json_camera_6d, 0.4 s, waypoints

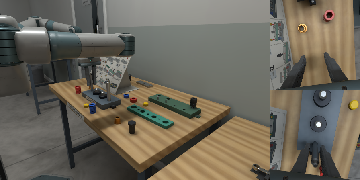R -277 -41 1087, 0 95 33, -77 21 -60, 28. L -407 -152 1245, 0 94 33, -77 21 -60, 52. Base. Camera 399, 0 -94 -33
{"right": {"position": [-0.277, -0.041, 1.087], "rotation": [0.633, 0.249, -0.733, -0.774, 0.210, -0.598], "gripper": 0.028}, "left": {"position": [-0.407, -0.152, 1.245], "rotation": [0.636, 0.255, -0.728, -0.772, 0.213, -0.599], "gripper": 0.052}, "base": [0.000, 0.000, 0.000]}

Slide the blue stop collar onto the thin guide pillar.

{"right": {"position": [-0.268, -0.139, 1.051], "rotation": [0.633, 0.250, -0.732, -0.774, 0.212, -0.597], "gripper": 0.028}, "left": {"position": [-0.407, -0.152, 1.245], "rotation": [0.636, 0.256, -0.728, -0.772, 0.212, -0.599], "gripper": 0.052}, "base": [0.000, 0.000, 0.000]}
